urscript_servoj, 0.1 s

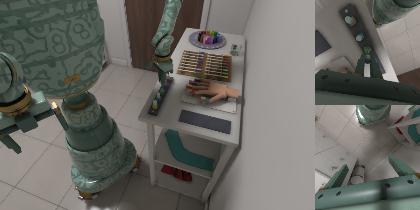R joints 102 40 -107 120 -117 91 -128, 380 -154 1059, 0 0 -100, 0 100 0, 110. L joints -14 84 -29 132 72 -74 157, 222 369 895, 0 0 -100, -99 10 0, 15. Torso joints 426. Base. Camera 800 -73 1486, -56 40 -72, 59 81 0
servoj([1.7795, 0.7045, -1.8757, 2.0934, -2.0484, 1.5923, -2.2422]) # right
rq_move(0) # right
servoj([-0.2386, 1.4577, -0.4994, 2.3005, 1.2496, -1.2901, 2.7458]) # left
rq_move(221) # left
set_torso([0.426])
set_base([0.000, 0.000, 0.0000])

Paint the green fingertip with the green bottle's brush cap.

servoj([-0.2524, 1.5234, -0.4931, 2.2837, 1.2674, -1.2113, 2.7051]) # left
rq_move(239) # left
